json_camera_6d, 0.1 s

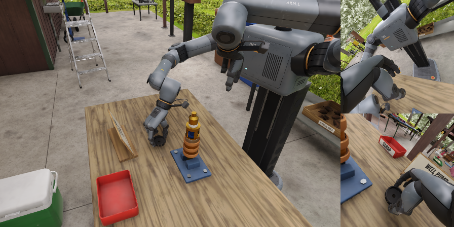R -52 109 885, 7 85 52, -76 38 -52, 33, tips 16 11 123, 26 75 125, 6 45 64, -14 43 56. L 197 -101 684, 0 81 58, -42 53 -74, 46, tips 16 -16 123, 26 -78 125, 6 -78 124, -13 -40 67. Base. Camera 625, 1 -82 -58
{"right": {"position": [-0.052, 0.109, 0.885], "rotation": [0.641, 0.358, -0.679, -0.764, 0.381, -0.520], "gripper": 0.033, "thumb": [0.016, 0.011, 0.123], "index": [0.026, 0.075, 0.125], "middle": [0.006, 0.045, 0.064], "ring": [-0.014, 0.043, 0.056]}, "left": {"position": [0.197, -0.101, 0.684], "rotation": [0.907, 0.248, -0.341, -0.421, 0.526, -0.739], "gripper": 0.046, "thumb": [0.016, -0.016, 0.123], "index": [0.026, -0.078, 0.125], "middle": [0.006, -0.078, 0.124], "ring": [-0.013, -0.040, 0.067]}, "base": [0.000, 0.000, 0.000]}

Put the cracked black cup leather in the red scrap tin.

{"right": {"position": [-0.053, 0.085, 0.869], "rotation": [0.627, 0.365, -0.688, -0.776, 0.374, -0.509], "gripper": 0.018, "thumb": [0.018, 0.021, 0.123], "index": [0.025, 0.065, 0.124], "middle": [0.006, 0.045, 0.064], "ring": [-0.013, 0.043, 0.056]}, "left": {"position": [0.197, -0.101, 0.684], "rotation": [0.907, 0.248, -0.341, -0.422, 0.525, -0.739], "gripper": 0.046, "thumb": [0.016, -0.016, 0.123], "index": [0.027, -0.079, 0.124], "middle": [0.006, -0.079, 0.124], "ring": [-0.013, -0.040, 0.067]}, "base": [0.000, 0.000, 0.000]}
